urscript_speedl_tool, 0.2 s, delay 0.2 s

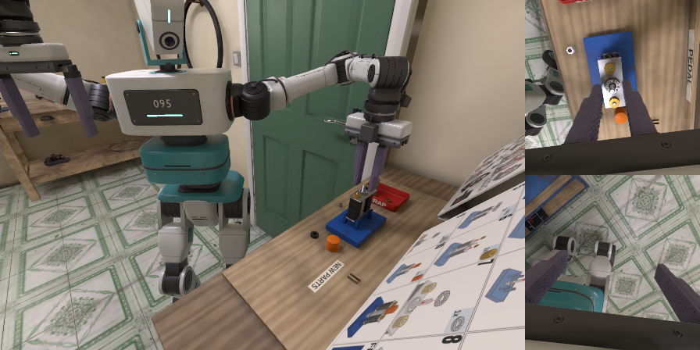R -445 151 504, 0 100 0, -100 0 6, 128. L 254 312 524, 0 100 0, 65 0 -76, 30. Camera 1309, -1 48 88, 100 2 0

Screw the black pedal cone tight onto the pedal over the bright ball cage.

speedl(in_tool([0.000, 0.000, 0.000, 0.00, 0.00, 0.00]), a=5) # right
rq_move(0) # right
speedl(in_tool([-0.122, -0.090, -0.011, -0.01, 0.00, -1.47]), a=5) # left
rq_move(202) # left
